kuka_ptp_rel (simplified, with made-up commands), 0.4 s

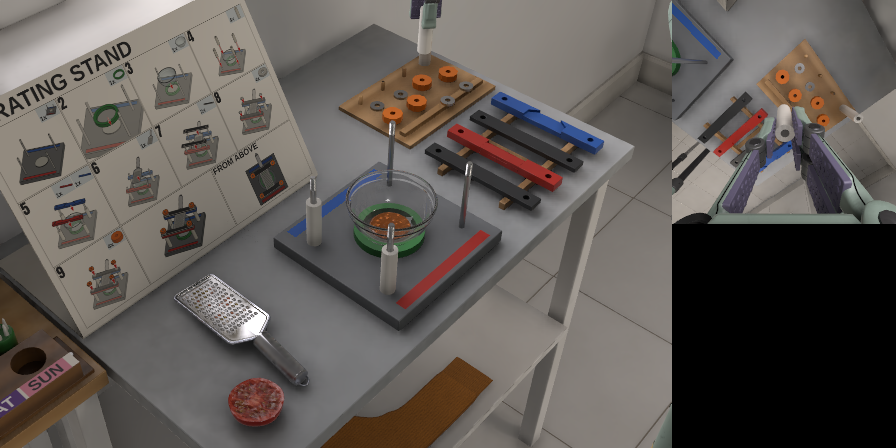R joints 41 108 -72 88 -72 107 -12, 737 54 199, 1 -1 -100, 91 -42 1, 17. Torso joints 584. Base. Camera -204 772 882, 63 -38 -68, -51 -86 0

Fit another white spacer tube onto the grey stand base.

PTP_REL {A1 3.52, A2 2.34, A3 6.00, A4 15.13, A5 8.19, A6 -1.09, A7 14.21}
GRIP(0.0)
